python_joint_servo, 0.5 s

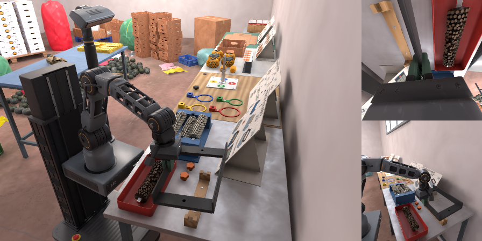R joints 9 13 92 3 70 -114, 512 -67 156, 9 3 -100, -97 -24 -10, 6. Torso joints 335. Base. Camera 907 -654 757, -44 74 -51, 87 50 -1
arm.servo_j([0.165, 0.224, 1.611, 0.045, 1.217, -1.990])
arm.gripper.move(0.006)
torso.move(0.335)
base.move(0.000, 0.000, 0.000)

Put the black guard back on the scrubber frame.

arm.servo_j([-0.061, -0.042, 1.893, 0.017, 1.224, -1.751])
arm.gripper.move(0.000)
